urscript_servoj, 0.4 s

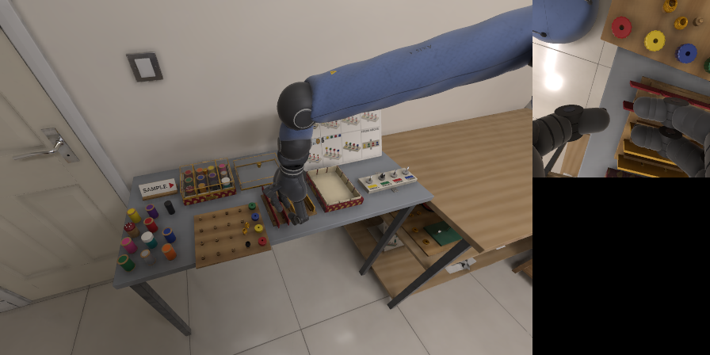R joints 109 24 -109 127 -71 6 155, 565 -30 100, 1 0 -100, 81 59 1, 21, tips 0 -23 159, 15 21 160, -15 21 160. Torso joints 653. Base. Head 4 43. Camera 139 3 654, 72 6 -69, 7 -100 0
servoj([1.8948, 0.4264, -1.9072, 2.2235, -1.2378, 0.1063, 2.7083])
rq_move(220)
set_thumb([0.000, -0.023, 0.159])
set_index([0.015, 0.021, 0.160])
set_middle([-0.015, 0.021, 0.160])
set_torso([0.653])
set_base([0.000, 0.000, 0.0000])
set_head([0.0734, 0.7551])

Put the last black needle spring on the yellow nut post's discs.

servoj([1.8807, 0.2299, -1.8666, 2.2408, -1.2086, 0.0969, 2.5451])
set_base([0.000, 0.000, 0.0005])
set_head([0.0723, 0.7545])
